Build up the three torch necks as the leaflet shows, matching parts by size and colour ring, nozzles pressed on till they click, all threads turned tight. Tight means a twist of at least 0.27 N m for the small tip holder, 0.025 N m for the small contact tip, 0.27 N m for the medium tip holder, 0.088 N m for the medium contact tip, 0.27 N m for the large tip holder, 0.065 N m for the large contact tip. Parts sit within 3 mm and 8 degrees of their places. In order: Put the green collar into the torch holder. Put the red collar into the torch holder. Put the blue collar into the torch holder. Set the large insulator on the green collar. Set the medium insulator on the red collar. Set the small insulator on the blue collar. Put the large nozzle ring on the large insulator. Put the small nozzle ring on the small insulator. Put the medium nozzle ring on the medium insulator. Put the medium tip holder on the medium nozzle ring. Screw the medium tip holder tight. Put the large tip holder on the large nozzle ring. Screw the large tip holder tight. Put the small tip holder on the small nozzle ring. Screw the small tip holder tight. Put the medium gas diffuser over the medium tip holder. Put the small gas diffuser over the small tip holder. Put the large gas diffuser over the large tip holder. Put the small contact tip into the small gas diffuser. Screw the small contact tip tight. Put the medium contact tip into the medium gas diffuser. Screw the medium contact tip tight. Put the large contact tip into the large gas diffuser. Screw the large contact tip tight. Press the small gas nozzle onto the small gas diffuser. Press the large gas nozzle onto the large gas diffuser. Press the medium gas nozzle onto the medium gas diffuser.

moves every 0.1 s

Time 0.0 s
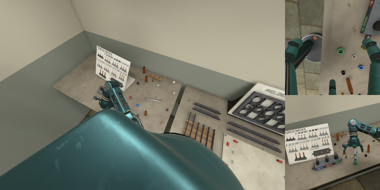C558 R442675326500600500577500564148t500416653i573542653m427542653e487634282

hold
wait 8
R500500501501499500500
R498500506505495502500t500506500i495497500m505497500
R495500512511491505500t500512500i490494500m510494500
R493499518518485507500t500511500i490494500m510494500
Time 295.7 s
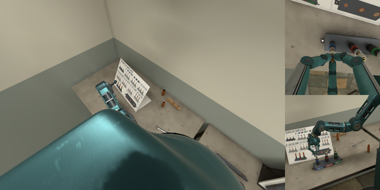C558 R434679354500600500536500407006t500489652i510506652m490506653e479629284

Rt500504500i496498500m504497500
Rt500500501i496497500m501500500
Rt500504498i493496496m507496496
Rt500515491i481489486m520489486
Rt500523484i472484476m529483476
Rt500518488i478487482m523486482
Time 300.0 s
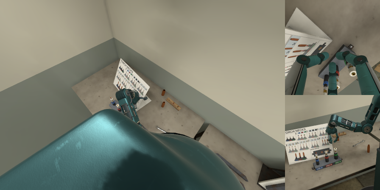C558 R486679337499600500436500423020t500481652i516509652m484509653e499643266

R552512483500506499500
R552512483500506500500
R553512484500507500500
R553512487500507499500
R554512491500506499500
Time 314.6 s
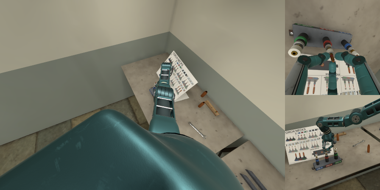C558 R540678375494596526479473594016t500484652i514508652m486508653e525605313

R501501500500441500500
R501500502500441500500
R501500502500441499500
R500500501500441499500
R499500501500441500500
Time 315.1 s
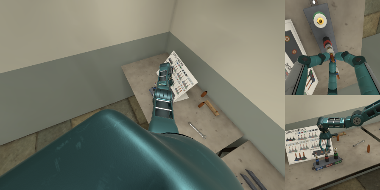C558 R540678375475596509409474533016t500484652i514508652m486508653e524608311

R499500502501441500500
R500500502501441500500
R500501501501442500500t500502500i498499500m503498500
R500500501501447499500t500504500i496498500m505497500
R499500501501454499500
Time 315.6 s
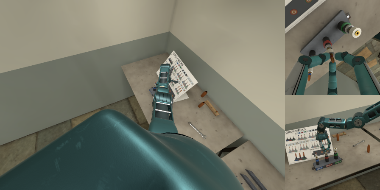C558 R540678375483597481435474428012t500486652i512507652m488507653e524612309

R499500501500470500500t500504500i496498500m505497499
R500500500500487500500t500504501i496498500m505497500
R501500500500503500500t500504501i500500499m501500500
R501500499500516500500t500502498i496497497m504498497
R501501498500535501500t500504496i491495495m509495494
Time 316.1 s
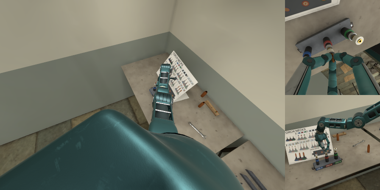C558 R540678375486597478448474418006t500489653i510506652m490506653e524612309

R501501497500551501500t500507494i488493493m512493492
R502500497500558500500t500507496i489494494m511494494
R501499498499559499500
R500499498499559500500
R500499497500559500500
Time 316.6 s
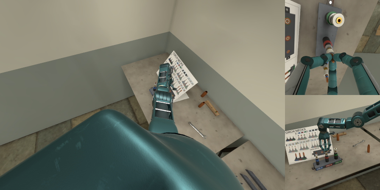C558 R540678375474596501404474503004t500489651i509505652m492505652e524610310

R500500497500559500500
R499500498499559500500
R499499498499559500500
R498499498499559500500
R498500499500559501500
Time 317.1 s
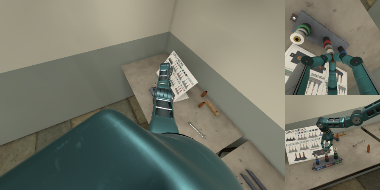C558 R540678375490597524460474588004t500489651i509505652m492505652e525606312

R498500499500559501500
R498499500500559501500
R498499500500559500500
R498500501500559500500
R498500501500559501500
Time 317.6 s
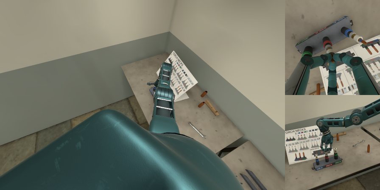C558 R539678375517596520560473575004t500489651i509505652m492505652e525606313

R499499502500559501500
R500500502500559501500
R500500502501559500500
R500499502501559500500
R501500502501559500500
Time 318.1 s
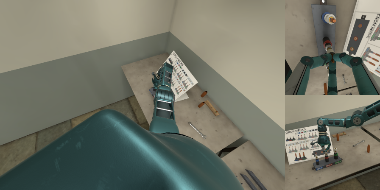C558 R539678375526596494594474479004t500489651i509505652m492505652e526609311

R501500502500560500500
R502500502500559500500
R502500501501558500500
R502500501501554500500
R502500501500547500500
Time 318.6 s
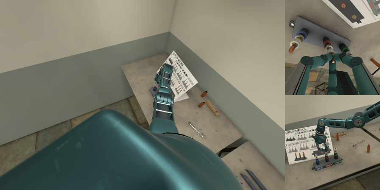C558 R540678375506597475526474407004t500489651i509505652m492505652e525611309

R501500500500528499500
R500500500501510499500
hold
Ri491494495m511493493
Rt500505498i493496496m508495495
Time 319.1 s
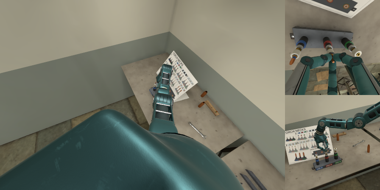C558 R539678375500597475502475403004t500489651i509505652m492505652e525612309

R500500500499499500500t500502500i498499499m503498499
R500500500499498500500t500499500i501500500m499500500
R500500500500493500500m499501500
R500500500500485500500t500498499i501501499m498501499
R499500499500468500500t500497500i502501500
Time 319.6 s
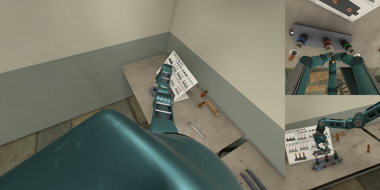C558 R539678375505597475519474405008t500487651i511506652m489506652e525612309

R498500499500451500500i502501500m498501500
R498500498500443500500t500499500i502501500m498501500
R499500499500441500500i502501500m497502500
R500500499500441501500t500499500
R500499498500441501500t500499501
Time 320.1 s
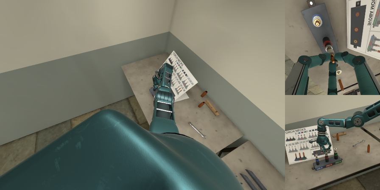C558 R539678375524597490588474461013t500485651i513508652m487508652e526610310

R500499498500441500500t500499501
R500500498500441500500
R500500498499441500500
R501500498499441500500
R501500499500441500500
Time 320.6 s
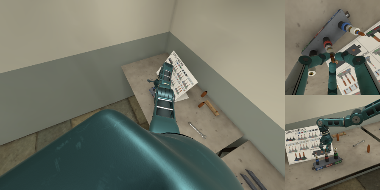C558 R539678375520597517574474562015t500484652i514508652m486508652e526606312

R501499499500442500500
R501499499500442500500
R502500500500441500500
R502500500500441499500
R501499500500441499500
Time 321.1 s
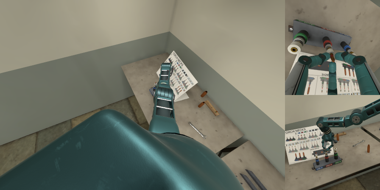C558 R540678375491596525468473591015t500484652i514508652m486508652e525606313

R500500501500441499500
R500500502500441499500
R500500501500441499500
R500500501500441500500
R500500501500441500500
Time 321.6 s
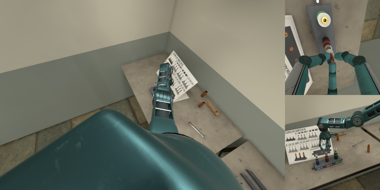C558 R540678375474596506406473523015t500484652i514508652m486508652e524609311

R501500502500441499500
R500501502501441499500
R499500502501442500500t500503500i498499500m502499500
R499500501500447500500t500505500i496498500m504498500
R499500501500454500500t500505500
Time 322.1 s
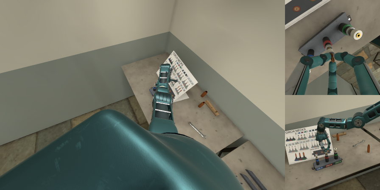C558 R540678375483596480436474428011t500487652i512507652m487507652e524611310

R500500500501470500500t500505500i496498500m504498500
R500500500501487500500t500499499i496498500m504498500
R500500499500502500500t500499499i501500500m504498500
R500500499500516500500t500504498i496498498m503498498
R501500498500535500500t500509497i492496495m507496495
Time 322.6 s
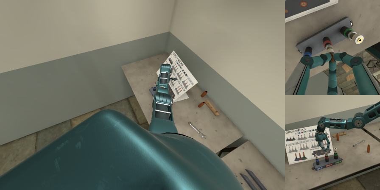C558 R540678375485597479443474422006t500489652i510506653m491505653e524612309

R502501498500551501500t500510496i490494494m509495494
R501500498500558501500t500508496i492495495m508496495
R501500497499559500500t500508496i491495495m508495495
R500500497499559500500t500509496i490494494m510495494
R499500497499559500500
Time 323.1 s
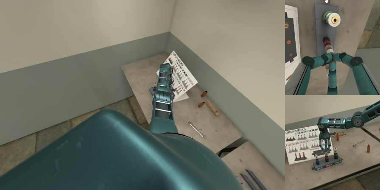C558 R540678375473596501404473502004t500490652i509505652m491505652e524610310

R499500498499559500500
R498500498499559500500
R498500498500559500500
R498500499500559500500
R498500499499559501500
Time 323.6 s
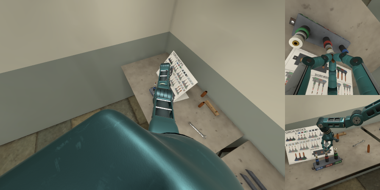C558 R540678375489596524459473587004t500490652i509505652m491505652e525607312

R498500500499559501500
R498500500500559500500
R498500501500559500500
R498500501500559501500
R499500502500560501500t500509495i489495494m510496494
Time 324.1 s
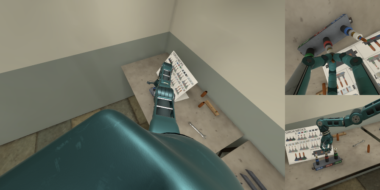C558 R539678375518597518568474568004t500490652i509505652m491505652e526605313

R499500502500560500500i489496494m510496494
R500500502501559500500i489496494m510496495
R500500502501559500500i489496494m510496495
R501500502501559500500i489496494m510496495
R502500502500559500500i489496494m510496494
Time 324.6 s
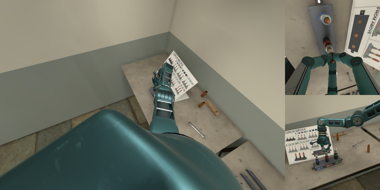C558 R539678375525596491591474469004t500490652i509505652m491505652e526609311

R502500501500559500500i489496494m510496494
R502500501501559500500t500510495i489496494m510496495
R502500501501558500500i489496494m509497495
R502500500500554500500i489496494m509497495
R502500500500547500500i489497494m510497495
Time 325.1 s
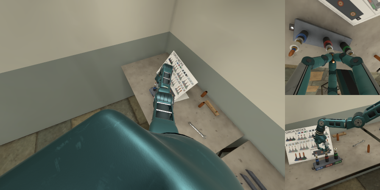C558 R539678375504597474518474405004t500490652i509505652m491505652e525611309

R501500500500528499500i489497494m510497495
R500500499500510499500i489497494m510497495
Ri489497494m510497495
Ri489497494m510497495
Ri489497494m510497495
Ri489497494m510497495
Ri489497494m510497495
